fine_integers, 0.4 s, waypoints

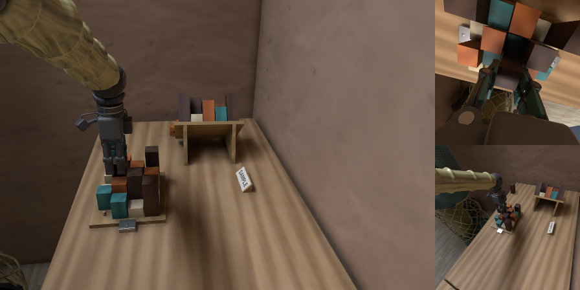R 551 -287 119, -1 1 -100, -43 -90 -1, 37. Base. Camera 335 -1075 591, 50 73 -47, 83 -55 3
55106,-28655,11861,-30541,6949,244,3721,0,0,0

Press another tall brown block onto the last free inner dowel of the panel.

55059,-28670,12296,-30512,6948,301,0,3,1,0
